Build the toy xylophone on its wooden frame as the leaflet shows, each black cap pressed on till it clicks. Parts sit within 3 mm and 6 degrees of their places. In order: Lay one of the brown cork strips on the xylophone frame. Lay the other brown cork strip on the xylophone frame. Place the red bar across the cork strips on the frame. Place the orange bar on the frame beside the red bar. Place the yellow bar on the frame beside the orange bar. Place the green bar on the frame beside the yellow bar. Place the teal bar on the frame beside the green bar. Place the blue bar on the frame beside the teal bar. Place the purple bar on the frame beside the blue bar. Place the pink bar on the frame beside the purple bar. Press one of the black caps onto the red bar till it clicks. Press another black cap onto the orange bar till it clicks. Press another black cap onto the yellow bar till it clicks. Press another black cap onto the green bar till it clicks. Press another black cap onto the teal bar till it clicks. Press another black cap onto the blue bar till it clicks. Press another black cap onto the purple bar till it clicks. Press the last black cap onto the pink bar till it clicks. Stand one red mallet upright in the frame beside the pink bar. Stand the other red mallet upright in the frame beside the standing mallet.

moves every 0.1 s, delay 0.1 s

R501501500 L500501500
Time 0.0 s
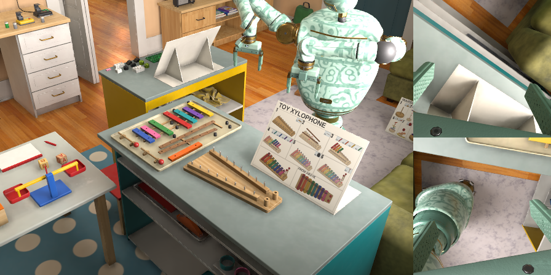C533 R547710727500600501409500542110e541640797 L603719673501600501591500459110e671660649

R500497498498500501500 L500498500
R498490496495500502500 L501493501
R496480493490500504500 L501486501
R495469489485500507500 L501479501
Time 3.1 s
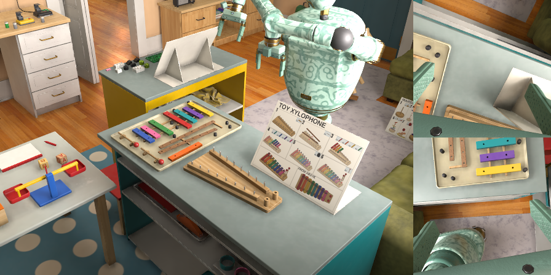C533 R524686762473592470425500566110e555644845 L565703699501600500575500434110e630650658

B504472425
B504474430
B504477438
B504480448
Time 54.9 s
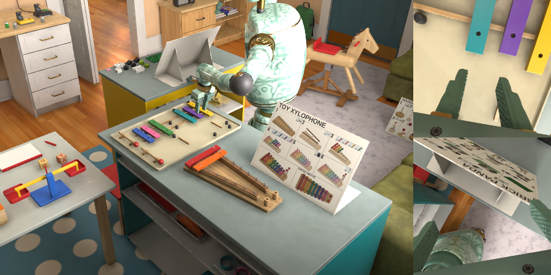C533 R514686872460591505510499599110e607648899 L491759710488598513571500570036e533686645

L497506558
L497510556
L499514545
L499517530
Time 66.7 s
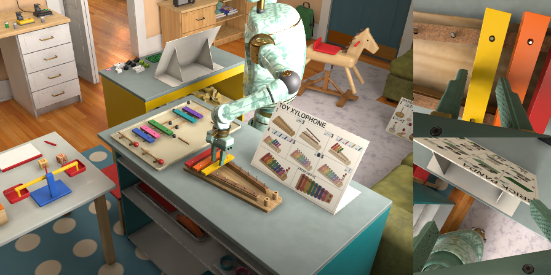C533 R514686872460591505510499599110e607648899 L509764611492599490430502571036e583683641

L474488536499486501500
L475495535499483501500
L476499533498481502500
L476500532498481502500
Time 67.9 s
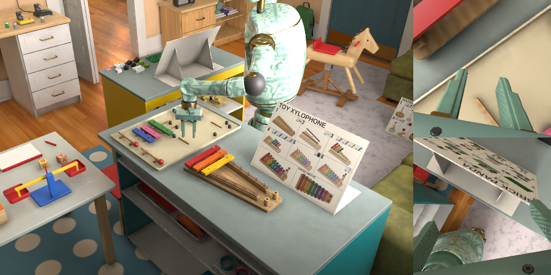C533 R514686872460591505510499599110e607648899 L478758650500597477400501504036e546685641

L478500533498482500500
L477499532497481500500
L478501533497481499500
L478501533498482499500
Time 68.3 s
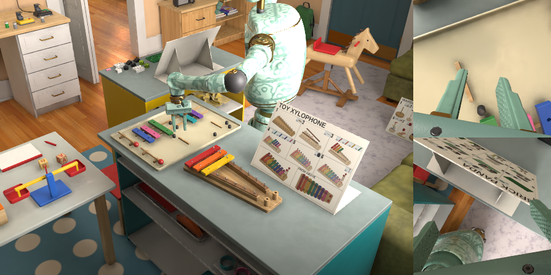C533 R514686872460591505510499599110e607648899 L468758663507596474403500477036e528685647

L478501533498482500500
L479501533498481500500
L479502534498481499500
L477504534498482499500
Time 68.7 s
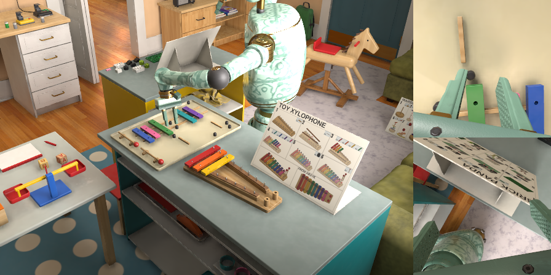C533 R514686872460591505510499599110e607648899 L458759677515595473413500451036e512686658

L476507536498484499500
L478511533499488499500
L485515525500493500500
L492515515
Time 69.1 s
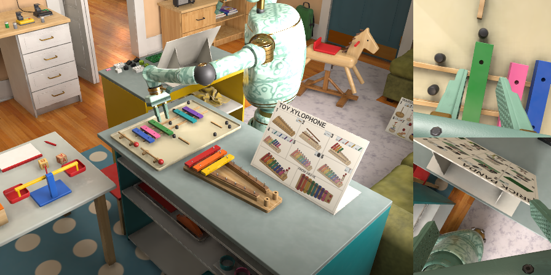C533 R514686872460591505510499599110e607648899 L447762691524594475427500432036e499690674

L498509506
hold
hold
hold
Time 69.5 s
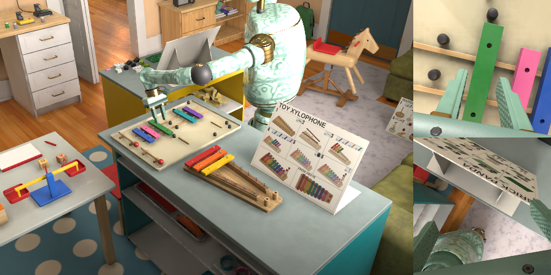C533 R514686872460591505510499599110e607648899 L445766695524594476428500430036e496693679

hold
hold
L502499500
hold
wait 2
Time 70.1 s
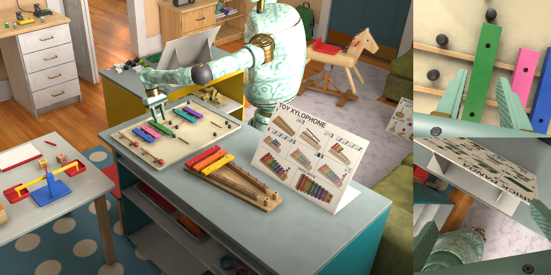C533 R514686872460591505510499599110e607648899 L445766694523594476428500430036e496693679

L502506502
L501512503
L501517504499501499500
L501519504
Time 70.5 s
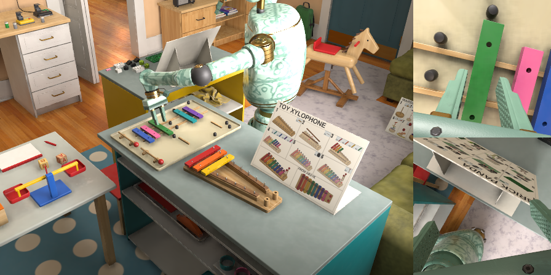C533 R514686872460591505510499599110e607648899 L444769694524594476428500430036e496694680

L502517502
L502512501
hold
L503501502500500500464
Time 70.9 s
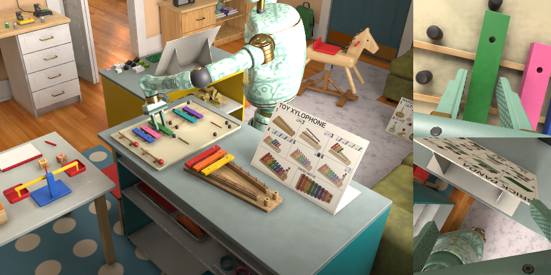C533 R514686872460591505510499599110e607648899 L444776695524594475428500431036e495698683

hold
hold
hold
L502498501
L502488501
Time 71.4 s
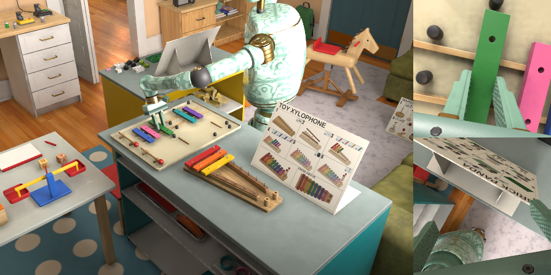C533 R514686872460591505510499599110e607648899 L444776695524594475428500431027e495698683

L503477499
L508468491
L515466480500500500500
L521472468
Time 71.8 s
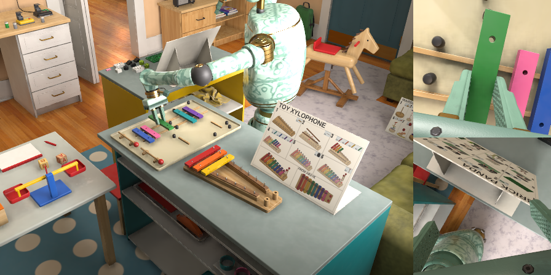C533 R514686872460591505510499599110e607648899 L446766692524594475427500431027e497693679

L525481460
L527489457
L528493456
L529497455
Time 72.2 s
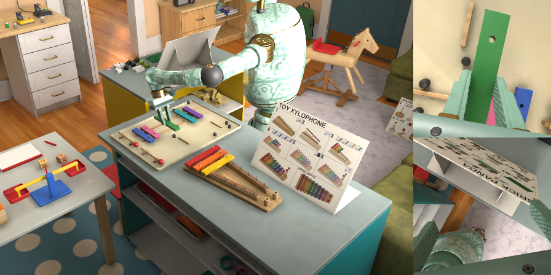C533 R514686872460591505510499599110e607648899 L455758675523594475427500431027e507687664

L529498455500502500500
L529498457500509500500
L528498459500518499500
L528498462499523499500
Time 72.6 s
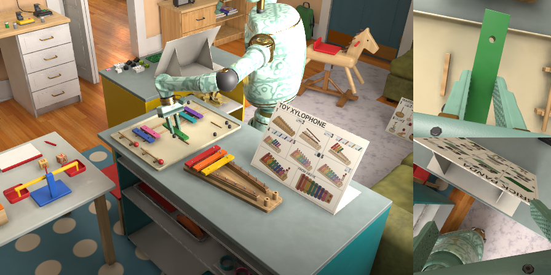C533 R514686872460591505510499599110e607648899 L465757658522594474424500435027e522685651

L528498464499526500500
L529498466499527500500
L530498467499527500500
L531498469500527500500
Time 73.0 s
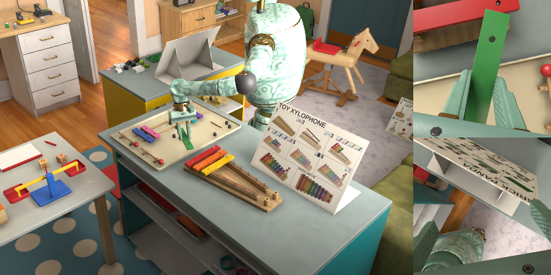C533 R514686872460591505510499599110e607648899 L477757639509594467404500472027e540684642

L532498470500527500500
L533498471499527500500
L534499473499527499500e542501498
L534499474500527499500e539503502
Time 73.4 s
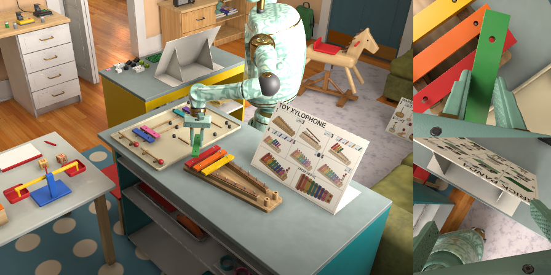C533 R514686872460591505510499599110e607648899 L490756626496594466401500512027e562684639

L535499475500528500500e540504505
L535499476500527500500
L536500476500527500500
L536501475500525500500
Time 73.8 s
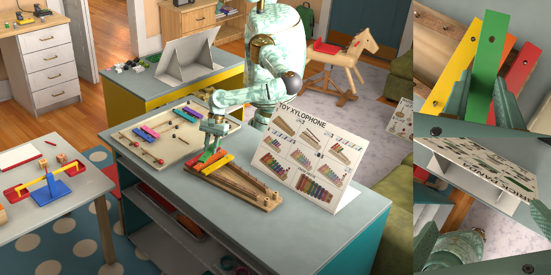C533 R514686872460591505510499599110e607649899 L504755614483594470413500550027e584684641

L535502477500521501500e516505506
L529504482500513500500
L521506487500505500500
L512504494
